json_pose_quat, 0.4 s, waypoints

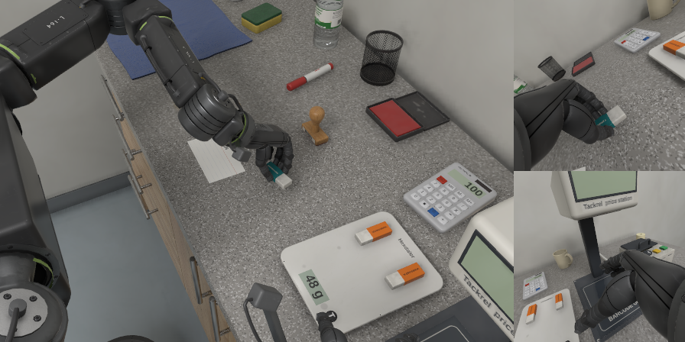R 414 -354 195, 60 50 -63, 69 -72 7, 81, tips 13 -10 103, 18 89 104, 3 90 105, -11 90 102, -24 88 86. L 513 21 46, 11 -18 -98, -99 -13 -9, 17, tips 13 -19 105, 18 -49 106, 3 -49 106, -10 -47 102, -23 -44 92. Camera 197 -517 725, 30 60 -74, 89 -45 0
{"right": {"position": [0.414, -0.354, 0.195], "rotation": [0.129, -0.831, -0.350, -0.413], "gripper": 0.081, "thumb": [0.013, -0.010, 0.103], "index": [0.018, 0.089, 0.104], "middle": [0.003, 0.090, 0.105], "ring": [-0.011, 0.090, 0.102], "little": [-0.024, 0.088, 0.086]}, "left": {"position": [0.513, 0.021, 0.046], "rotation": [0.032, 0.745, -0.658, 0.103], "gripper": 0.017, "thumb": [0.013, -0.019, 0.105], "index": [0.018, -0.049, 0.106], "middle": [0.003, -0.049, 0.106], "ring": [-0.010, -0.047, 0.102], "little": [-0.023, -0.044, 0.092]}}

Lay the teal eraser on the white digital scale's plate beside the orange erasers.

{"right": {"position": [0.414, -0.355, 0.194]}, "left": {"position": [0.519, -0.089, 0.063], "rotation": [0.045, 0.673, -0.731, 0.105], "gripper": 0.002, "thumb": [0.012, -0.035, 0.101], "index": [0.018, -0.042, 0.102], "middle": [0.003, -0.045, 0.104], "ring": [-0.010, -0.045, 0.101]}}
